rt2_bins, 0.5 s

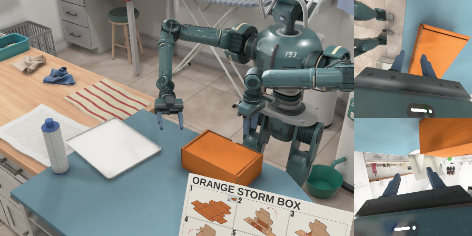R 582 -181 155, 64 68 -36, -76 63 -15, 68. L 434 77 172, 1 -1 -100, 100 -3 1, 42. Base. Camera 1574 720 1086, -63 -55 -55, -64 77 -4

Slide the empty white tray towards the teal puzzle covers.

0 122 73 113 109 116 84 139 121 142 134 128 128 128 139 128 128 128
